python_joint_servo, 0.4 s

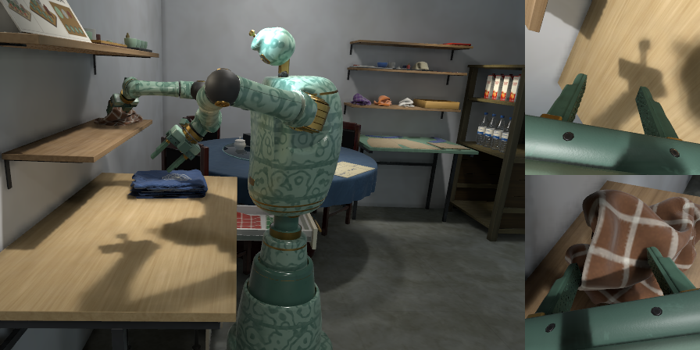R joints 99 54 -95 54 63 -83 -80, 616 -664 1168, 34 -76 -56, -92 -40 -1, 81. L joints 111 22 -115 125 69 -85 56, 471 36 1081, 70 -15 -70, -72 -12 -69, 61. Torso joints 389. Base. Camera 575 1350 1397, -32 -91 -26, -95 31 5
right.servo_j([1.728, 0.938, -1.653, 0.934, 1.108, -1.455, -1.391])
right.gripper.move(0.081)
left.servo_j([1.944, 0.377, -2.005, 2.182, 1.201, -1.487, 0.977])
left.gripper.move(0.061)
torso.move(0.389)
base.move(0.000, 0.000, 0.000)

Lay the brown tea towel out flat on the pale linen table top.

right.servo_j([1.728, 0.938, -1.653, 0.936, 1.109, -1.458, -1.390])
right.gripper.move(0.066)
